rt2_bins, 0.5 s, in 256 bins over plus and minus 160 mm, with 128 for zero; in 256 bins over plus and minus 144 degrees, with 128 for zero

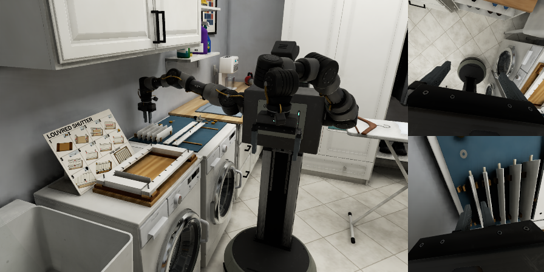R -88 -885 97, 0 0 -100, -3 100 0, 23. L 605 59 336, 0 0 -100, 0 -100 0, 110. Base. Camera 1396 180 692, -85 -38 -37, -41 91 0

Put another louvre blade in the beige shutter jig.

0 128 128 94 128 128 128 203 128 128 128 128 128 128 0 128 128 128
